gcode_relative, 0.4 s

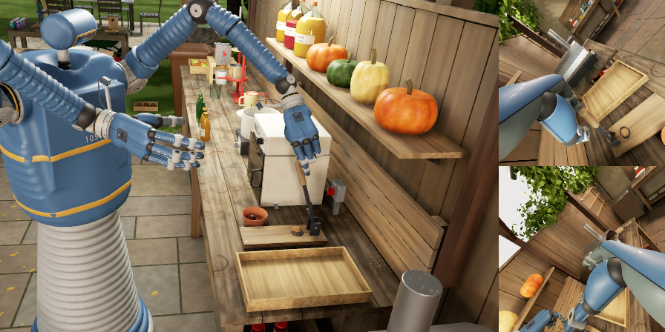R 630 -14 518, 49 86 -15, 85 -51 -10, 154, tips 26 -17 196, 37 167 199, 7 168 200, -22 168 194. L 826 417 324, 24 22 -95, -70 72 -1, 23, tips 26 -40 198, 28 -109 200, 11 -69 119, -18 -65 106. Camera 1444 -928 1018, -48 76 -44, 82 57 7

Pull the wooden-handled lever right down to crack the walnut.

T1 G91 G1 X-1.8 Y-0.5 Z0.7
T2 G91 G1 X-0.8 Y0.6 Z0.8
